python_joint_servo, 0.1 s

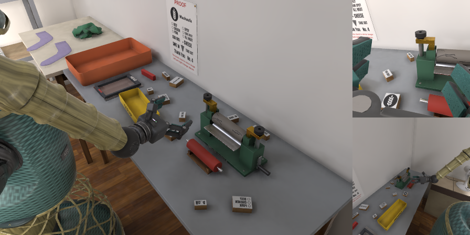R joints 157 18 22 139 134 -45 22, 608 47 175, 55 81 -19, 73 -58 -37, 112. Torso joints 410. Camera 692 -680 722, -9 79 -61, 100 6 -6
arm.servo_j([2.738, 0.306, 0.386, 2.418, 2.333, -0.783, 0.390])
arm.gripper.move(0.112)
torso.move(0.410)

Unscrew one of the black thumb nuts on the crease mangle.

arm.servo_j([2.738, 0.307, 0.386, 2.417, 2.332, -0.783, 0.390])
arm.gripper.move(0.109)
